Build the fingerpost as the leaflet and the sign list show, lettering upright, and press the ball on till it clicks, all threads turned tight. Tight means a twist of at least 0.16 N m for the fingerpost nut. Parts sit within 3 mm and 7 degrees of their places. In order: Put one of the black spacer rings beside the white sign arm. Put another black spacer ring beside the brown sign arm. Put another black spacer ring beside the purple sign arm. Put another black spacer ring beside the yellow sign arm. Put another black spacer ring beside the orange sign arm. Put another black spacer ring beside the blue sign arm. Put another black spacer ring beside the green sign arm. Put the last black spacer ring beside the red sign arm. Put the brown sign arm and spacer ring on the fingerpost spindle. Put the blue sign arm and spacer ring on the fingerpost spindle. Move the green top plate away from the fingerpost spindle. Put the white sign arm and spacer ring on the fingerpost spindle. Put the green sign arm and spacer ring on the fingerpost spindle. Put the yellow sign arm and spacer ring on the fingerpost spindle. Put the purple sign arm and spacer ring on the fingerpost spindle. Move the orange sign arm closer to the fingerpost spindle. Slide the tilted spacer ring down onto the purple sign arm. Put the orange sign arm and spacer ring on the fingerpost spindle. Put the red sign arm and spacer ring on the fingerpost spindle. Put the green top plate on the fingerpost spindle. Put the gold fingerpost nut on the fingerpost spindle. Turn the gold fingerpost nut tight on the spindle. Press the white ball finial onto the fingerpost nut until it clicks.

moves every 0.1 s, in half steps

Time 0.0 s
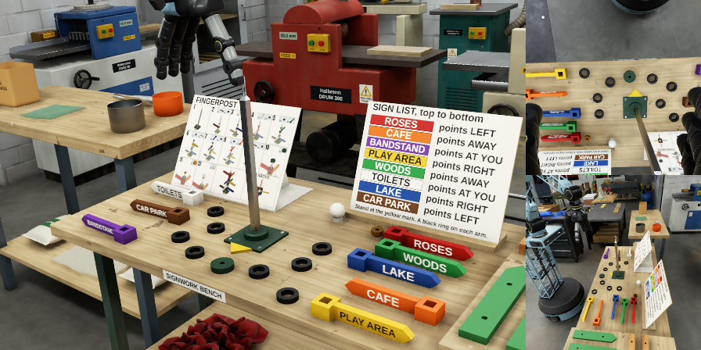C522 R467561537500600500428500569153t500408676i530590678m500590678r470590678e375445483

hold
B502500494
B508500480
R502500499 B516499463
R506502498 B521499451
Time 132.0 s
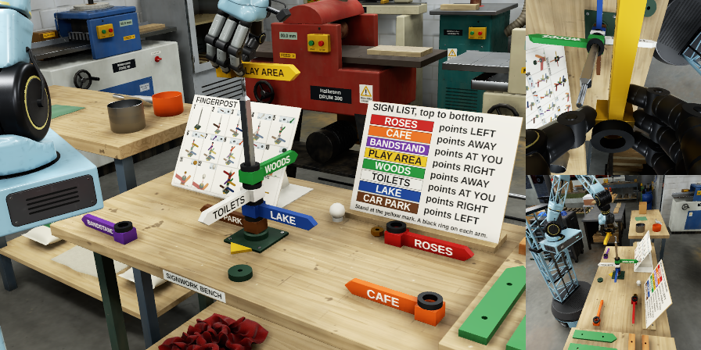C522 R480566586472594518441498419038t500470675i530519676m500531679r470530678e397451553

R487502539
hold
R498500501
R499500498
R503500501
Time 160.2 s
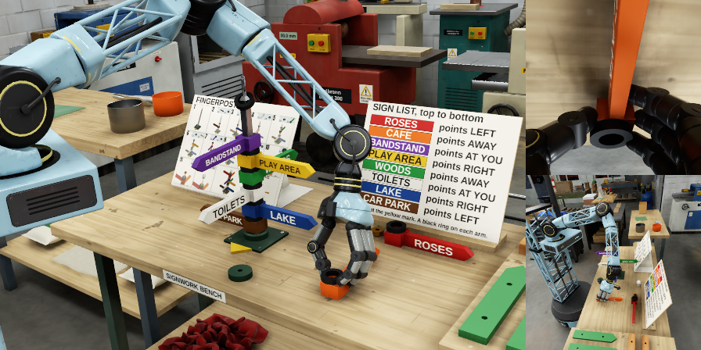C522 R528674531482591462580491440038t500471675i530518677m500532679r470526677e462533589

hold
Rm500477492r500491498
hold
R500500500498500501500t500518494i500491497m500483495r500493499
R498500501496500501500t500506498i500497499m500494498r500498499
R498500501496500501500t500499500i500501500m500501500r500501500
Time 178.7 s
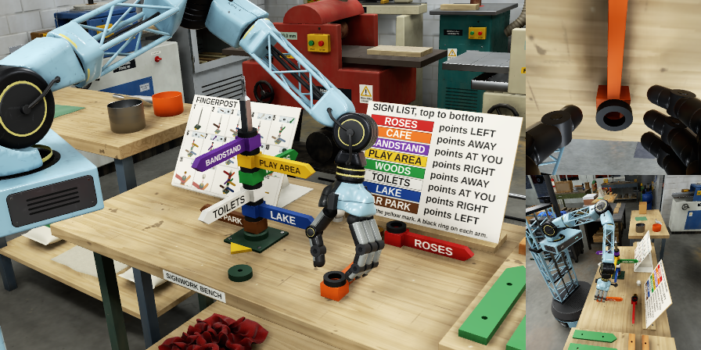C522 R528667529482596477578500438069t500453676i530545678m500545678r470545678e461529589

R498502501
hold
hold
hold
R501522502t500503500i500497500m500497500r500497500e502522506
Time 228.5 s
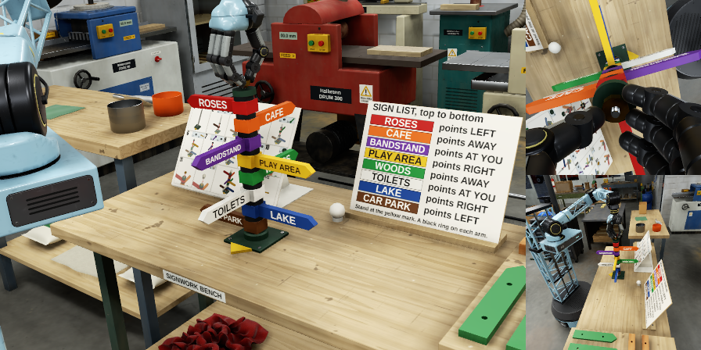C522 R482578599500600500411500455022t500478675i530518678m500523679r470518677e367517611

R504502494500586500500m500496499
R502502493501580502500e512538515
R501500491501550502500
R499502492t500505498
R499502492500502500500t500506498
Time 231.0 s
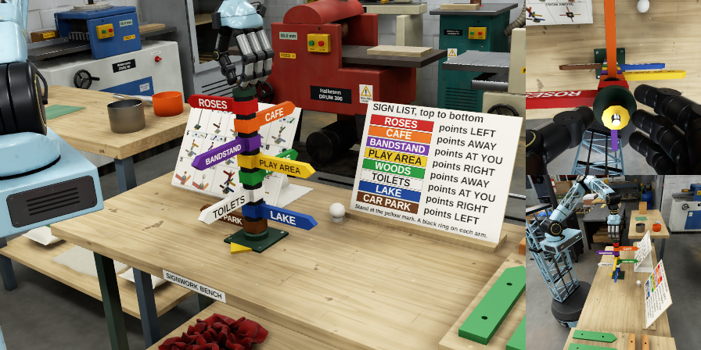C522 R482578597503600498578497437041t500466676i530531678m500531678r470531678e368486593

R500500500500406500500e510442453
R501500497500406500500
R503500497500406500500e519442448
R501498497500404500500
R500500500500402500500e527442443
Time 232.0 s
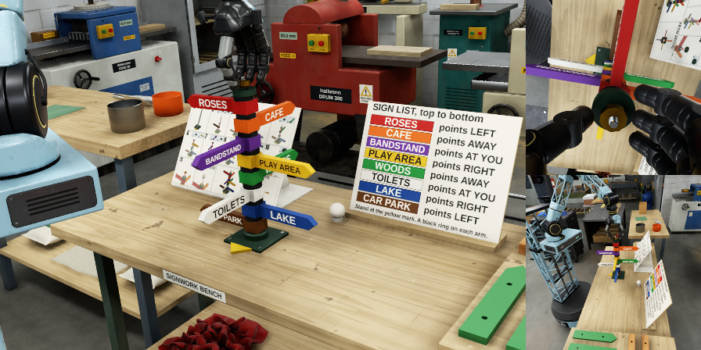C522 R482578597501600503544497590041t500466676i530531678m500531678r470531678e383457564

R502500499499402498500
R502500499500404500500e535476457
R499500498500406500500
R498500501498406501500
R500500500498406501500e531486473
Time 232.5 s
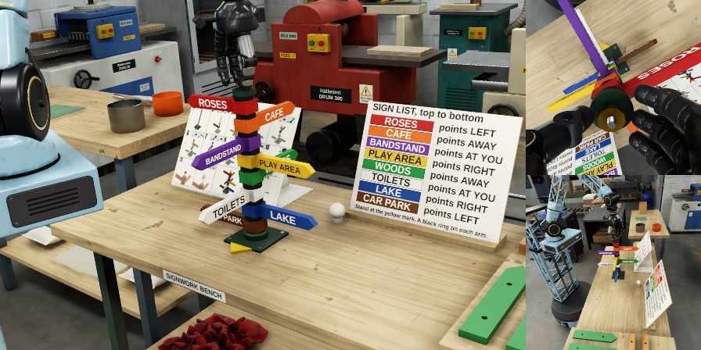C522 R482578597499600503458497591041t500466676i530531678m500531678r470531678e393451552

R502500499500406500500
R503500501500406500500e526492477
R502498499500406500500
R500500500501410502500e521496483
R500500500501440502500
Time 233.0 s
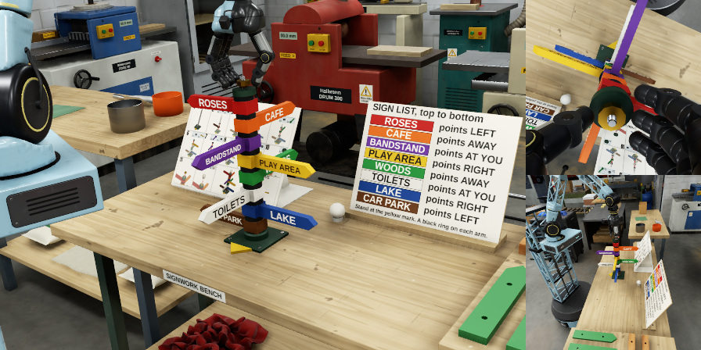C522 R482578597496600501405496530041t500466676i530531678m500531678r470531678e400449547

R500500500500476500500
hold
hold
hold
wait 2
R502500499
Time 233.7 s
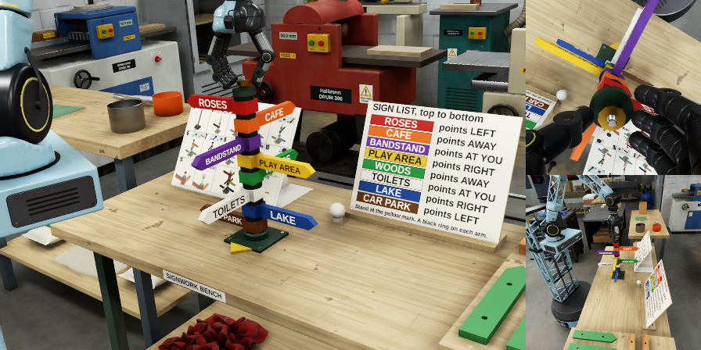C522 R482578597497600501403497525041t500466676i530531678m500531678r470531678e400449546

hold
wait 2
R502500499500502500500t500502500i500496500m500497500r500497500
R504500499500504500500t500506500i500493500m500494500r500493500
R504500499500506500500t500509500i500490500m500490500r500490500
R501500497500506500500t500511500i500495500m500490500r500494500
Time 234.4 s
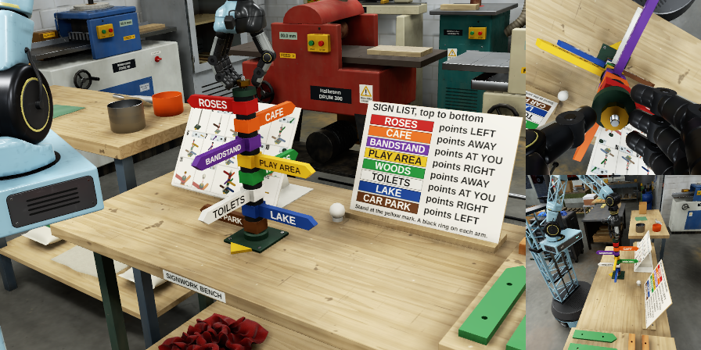C522 R483578597497600501404496528033t500470676i530525678m500526678r470525678e400449547

R499500498500508500500t500504500i500494500m500499500r500495500
R500500500500514500500t500504500i500496500m500501499r500496500
R500500500500530500500t500508497i500495498m500493497r500495498
R499500498500550500500t500518493i500491497m500487496r500491497
R499500496500570500500t500523489i500489495m500483495r500489495e480504516
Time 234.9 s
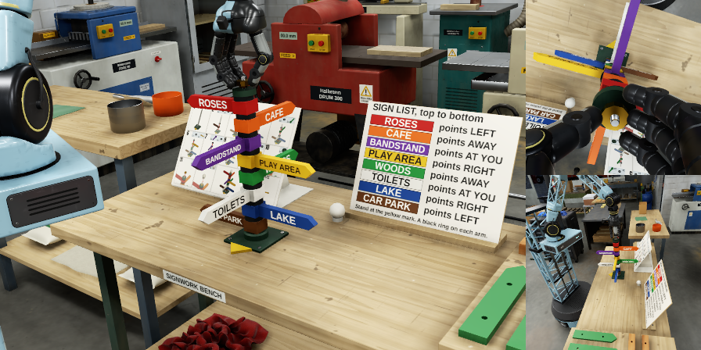C522 R483578597497600502413496549025t500477675i530517677m500525678r470517677e399449547

R497500499500586500500t500521491i500492497m500485496r500492497
R496498500500594500500t500519492i500495498m500482495e469508525
R496498500499594498500t500517493i500499500m500483495r500499500
R494498502499594498500t500516494r500500501e464512529
R494498502500596500500t500515494i500501501m500483495r500501501
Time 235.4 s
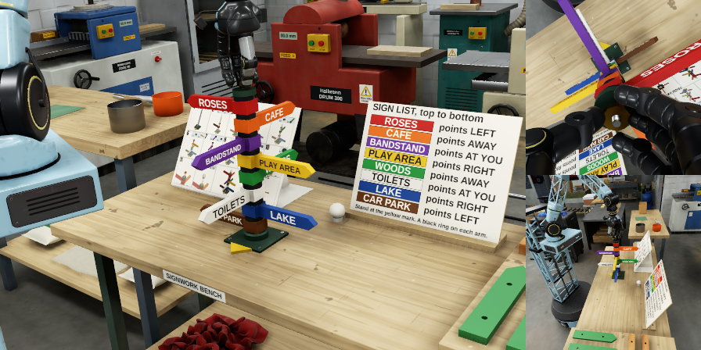C522 R483578596499600503477497597024t500479674i530509674m500526678r470510674e392452554

R495498504500598500500t500514495m500484496e460522541
R495498504500600500500t500514495i500501501r500501501
R495498504499600498500t500513496i500501501m500485496r500502501e453532552
R497498503500598500500t500512496i500502501m500486496
R496498506500598500500t500510496m500486496r500502501e455544562
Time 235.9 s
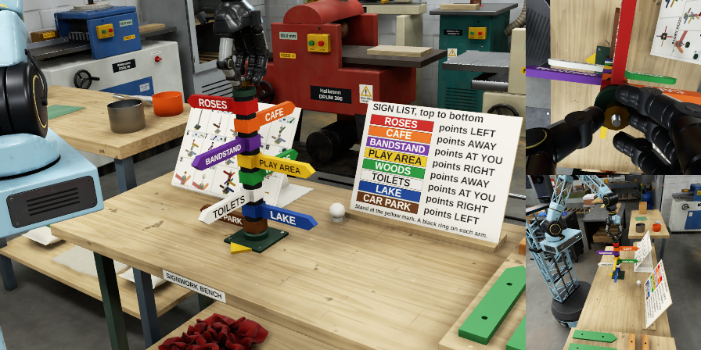C522 R482578596502600503563496578024t500478675i530511675m500525679r470511675e381458565

R498500505500598500500i500502501m500488497r500502501
R498498505500598500500t500508497i500502501r500502501e457556568
R498498505500598500500r500502500
R500500506500600500500m500486496r500501500
R500500504500598500500e472564562
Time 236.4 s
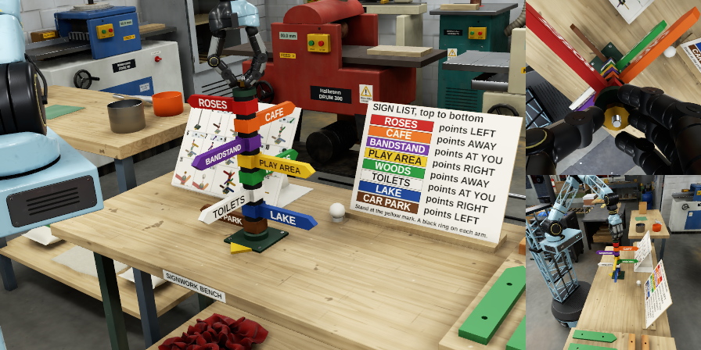C522 R482578597503600500600497499025t500478675i530513676m500526679r470514676e371472581

R500500504500596500500
R500500504500594500500e483566556
R501498504502594499500
R501498502500594500500e492564548
R501500502500594500500
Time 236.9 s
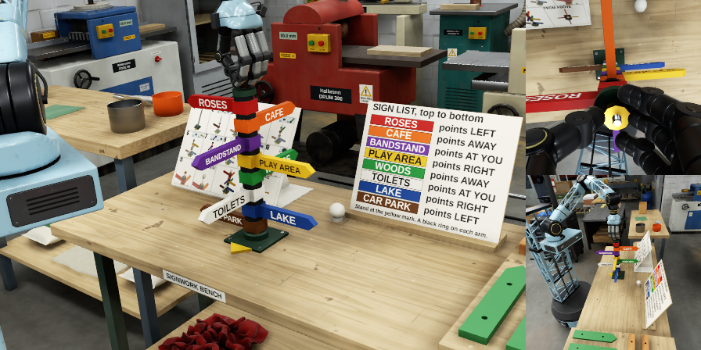C522 R482578597503600497563496422025t500479675i530513676m500526679r470514676e367489595

R501500502500594500500e500562540
R500500500502592499500
R500500500503592501500e506556534
R500498500503590501500
R500500500501590502500e511552528
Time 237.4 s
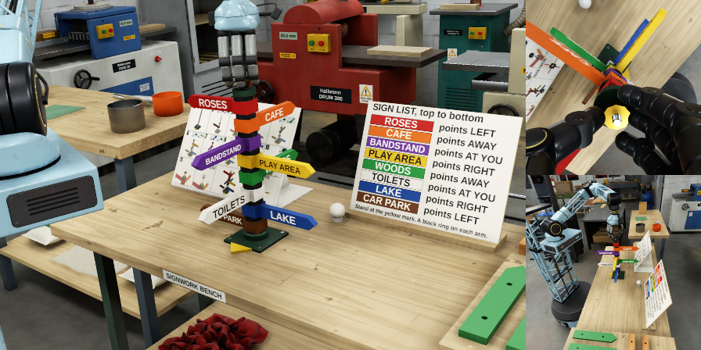C522 R483579598500600497483497401025t500479675i530513676m500526679r470514676e368504605

R499500498500590500500
R499500498500590500500e509548524
R497500499501590502500
R497500499503590501500e512544519
R497500499502590499500
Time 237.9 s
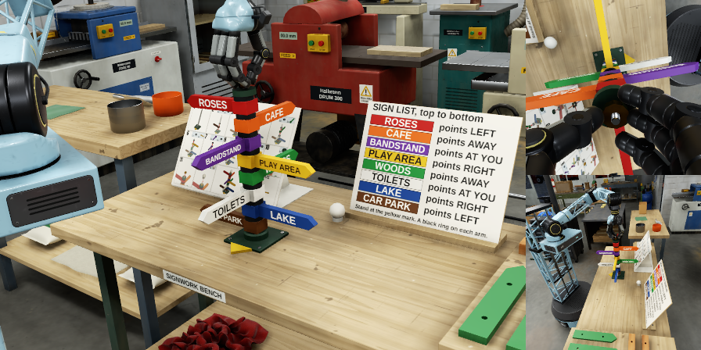C522 R483578597497600498416497446025t500477675i530513676m500525679r470514676e370517611

R497502499500586500500e510540515
R497500499501558502500t500511497i500499500m500487496r500499500
hold
hold
hold
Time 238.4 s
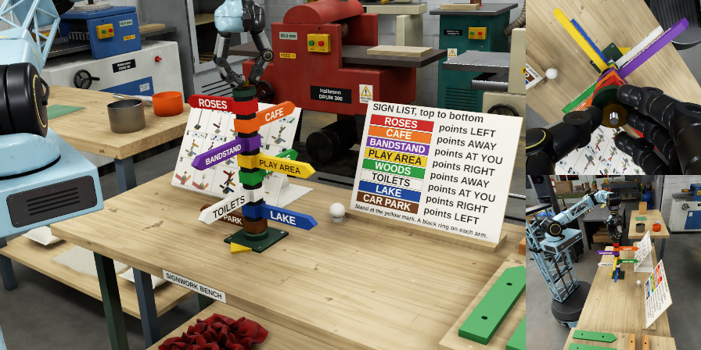C522 R483578597497600500401497485025t500476676i530512676m500524679r470513676e372522613

R496502500t500509497m500491497
R494500500500492500500t500503499m500496499
R494500500500472500500t500499500m500501500e494492496
R496502500500450500500i500501500r500501500
R497502499498430501500i500502500m500502500r500502500
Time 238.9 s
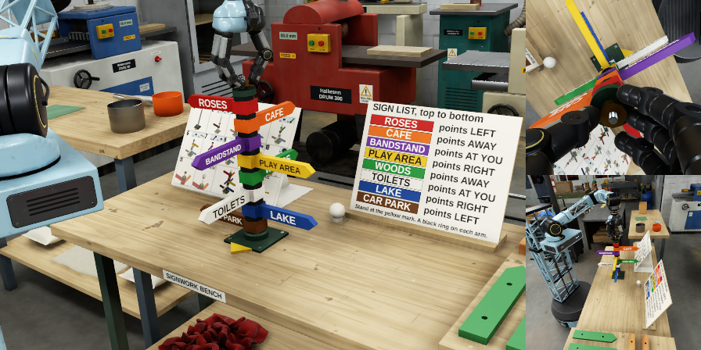C522 R483579597497600499408497462028t500473676i530513676m500525679r470513676e370520612

R497500499498414501500t500500499m500502500e492458484
R497498499498408501500t500499499i500504500m500503500r500504500
R499500498500406500500t500495500i500509501m500506500r500509501e490456480
R499498498500406500500t500491499i500515501m500507499r500514501
R499500498498408501500t500493500i500514501m500504499r500513501e491452476
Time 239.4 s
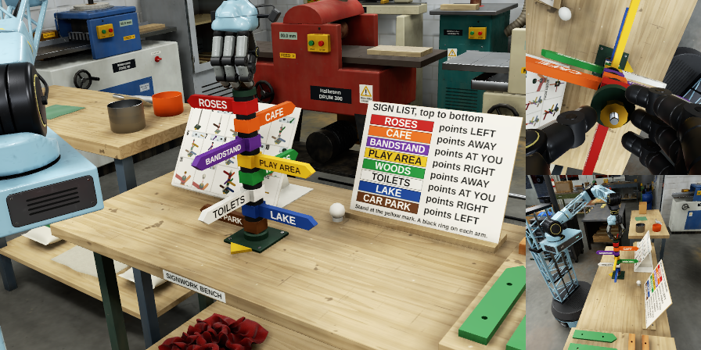C522 R482579597499600497466497406040t500468676i530524677m500531679r470524677e368508607

R500498500498408501500t500497500r500509501
R500500500500408500500e493450471
R501498497500410500500r500502501
R499500498500410500500e496448467
R500498500500410500500
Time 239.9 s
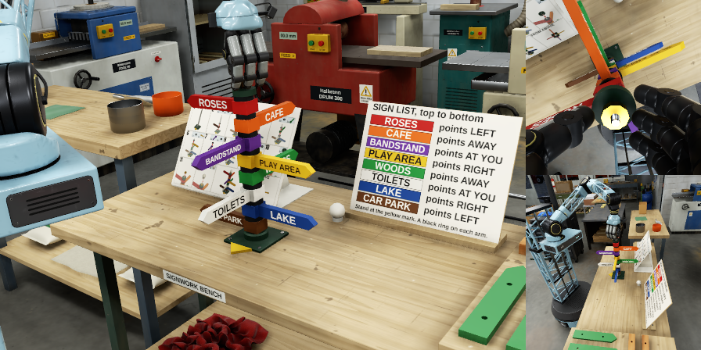C522 R482579597501600497548497412042t500466676i530530678m500531678r470531678e367494599

R500500500500408500500e500444461
R500498500500406500500
R499498498499406498500e508440452
R499498498499406498500
R499500498500406500500e517442449
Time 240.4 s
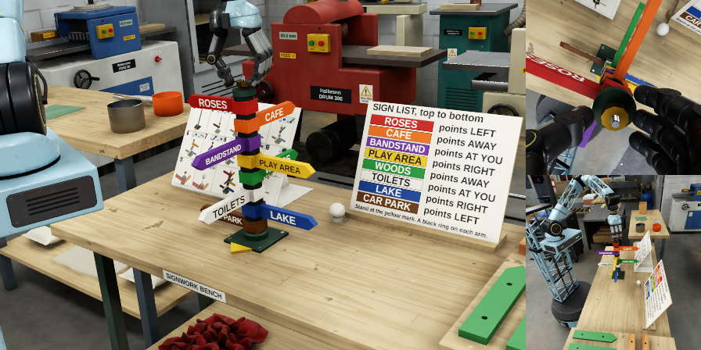C522 R482579597504600499598496480042t500466676i530531678m500531678r470531678e369478587

R502500499500406500500
R501500497500406500500e528444444
R499498498500404500500
R499500498498402501500e536448442
R502500499498400501500e538454443
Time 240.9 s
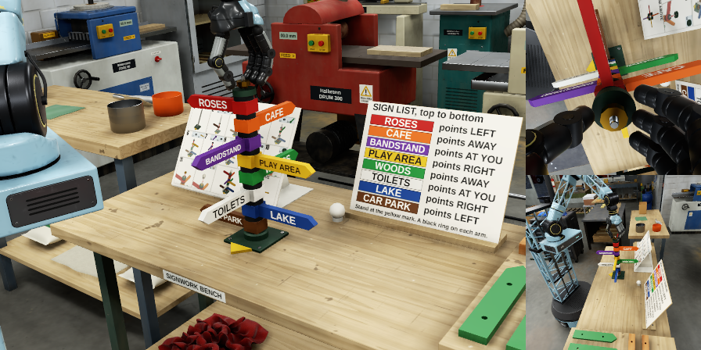C522 R482579597502600502577497563042t500466676i530531678m500531678r470531678e378463572

R502500499500400500500
R502498499500400500500e539460445
R501498497500402500500
R500500500500402500500e537474456
R500500500500404500500
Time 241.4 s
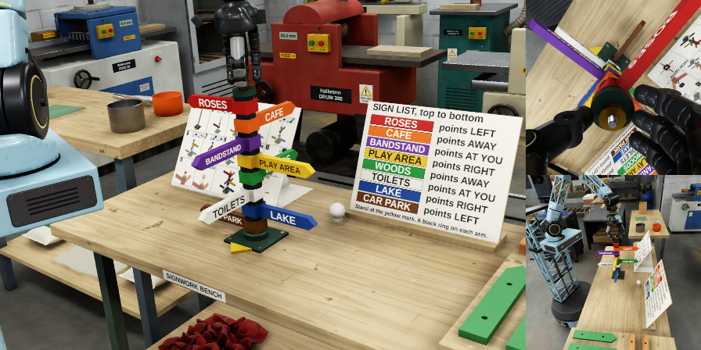C522 R483579597500600503497497600042t500466676i530531678m500531678r470531678e388454558

R500500500500406500500e534484466
R502500499500406500500
R502500499500404500500e531488473
R500500500500404500500
R498500501498406501500
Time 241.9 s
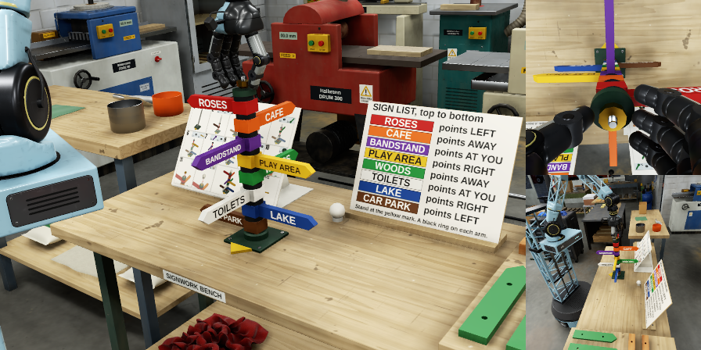C522 R482579597498600502421497561042t500466676i530531678m500531678r470531678e397450549

R500500500498406501500e523496481
R502500499501408502500
R500500500501436502500
R500498500500474500500
hold
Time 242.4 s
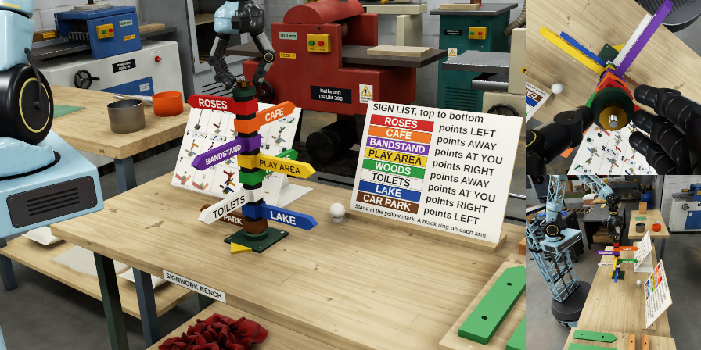C522 R483578597497600500401497511042t500466676i530531678m500531678r470531678e402449545

hold
R504500499500504500500t500501500m500499500r500499500
Rt500504500i500497501m500495500r500495500
R502500499500506500500t500508500i500493501m500492500r500492500
R502500499500508500500t500511500i500490500m500489500r500489500
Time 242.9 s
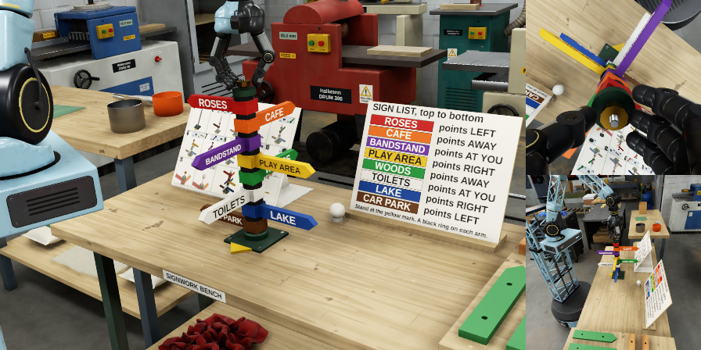C522 R483579597497600500401497515032t500471676i530527678m500526678r470526678e402449546

R502500499500510500500t500503500i500498500m500499500r500498500
R500500500500514500500t500510497i500496498m500495498r500496498e494502507
R499500498500530500500t500518493i500493497m500489496r500493497
R499500498500548500500t500525488i500488495m500484494r500488495
R499500498502570499500t500520491i500491497m500487496r500492497e482504515
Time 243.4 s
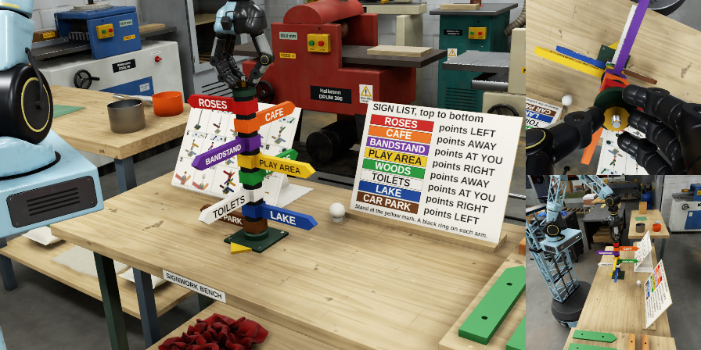C522 R484579597497600501409496542024t500479674i530516675m500526678r470514675e400449547

R496498500502586499500t500520491i500494498m500484495r500494498
R494498500500594500500t500518492i500498500r500498500
R494498500500596500500t500521491i500496499m500479494r500495499e469510525
R494498502499596498500i500497500
R495498504499594498500t500520492r500497500e463514533
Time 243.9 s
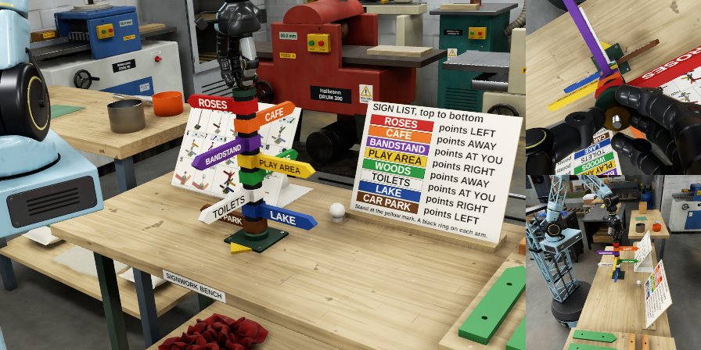C522 R483579596499600503472497596024t500480674i530510673m500526678r470508673e393451553

R495498504500594500500t500519492
R496498506500596500500t500518493i500500501m500480494r500501501e460522541
R496498506500598500500t500515494i500502501m500482495r500502501
R496498506500600500500t500514495r500503501e454532554
R498498505500600500500t500513495i500503501m500484495r500503501
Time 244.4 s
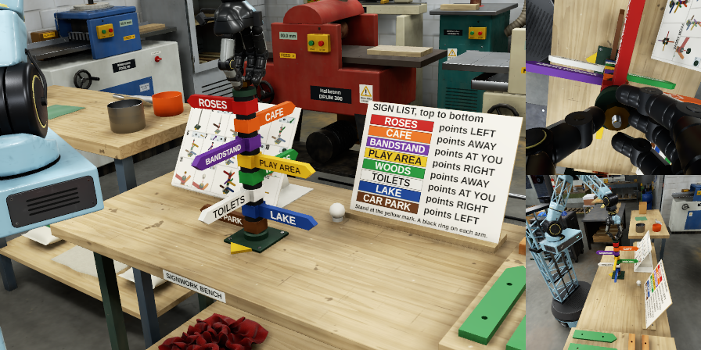C522 R482579596501600503557497582024t500479675i530511675m500526679r470510674e383457563

R498498505499598498500t500512496r500503501e454544560
R498498507499598498500i500502501
R498498507500600500500t500512496e458556565
R500498504502600499500m500483495
R500498504502598499500e466564564
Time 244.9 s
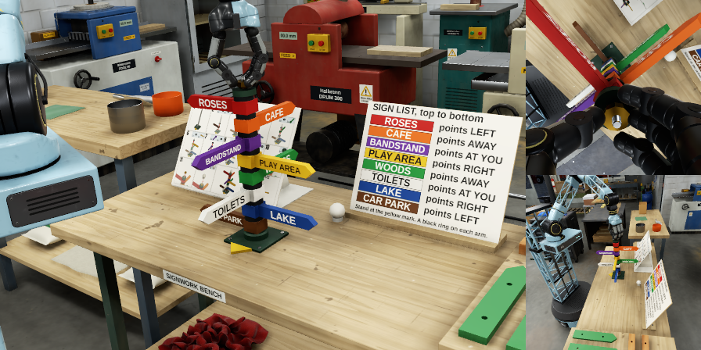C522 R482579597504600500600496506024t500479675i530513675m500526679r470512675e372470579

R500498504500596500500m500484495
R501498504500596500500t500511496m500483495
R501498504500594500500t500510497e486564552
R501498502500594500500t500509497
R501498502500594500500r500501501e492564548
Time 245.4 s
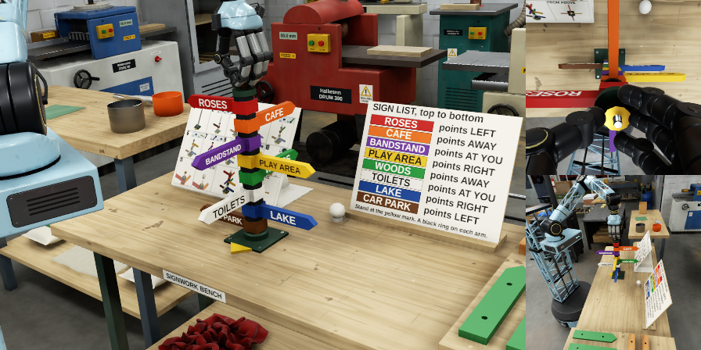C522 R482579598502600497568496427025t500479675i530513675m500527679r470512675e367487593

R502498499502594499500t500508498i500501501m500485496
R502498499502592499500t500507498e500560540
R500498500500592500500i500502501
R500500500501592502500t500506497m500487496r500501500e506554532
R500500500501590502500t500505498i500502500
